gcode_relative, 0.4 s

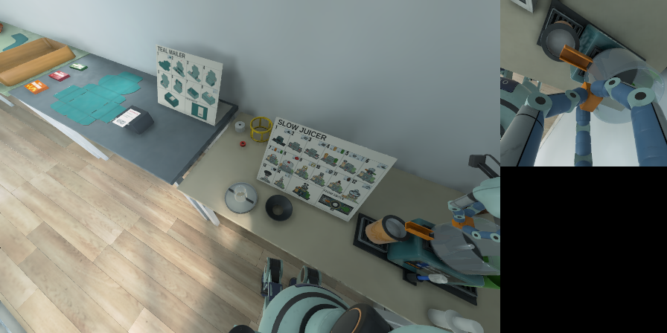R 262 -245 1057, -5 -14 -99, -25 -96 15, 12, tips 0 -3 144, 16 9 145, -19 10 145. Base. Camera 42 226 1462, 52 12 -85, 23 -97 0

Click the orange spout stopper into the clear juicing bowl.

G91 G1 X0.3 Y0.9 Z-57.2 A0.0 B0.0 C0.0 S27.1
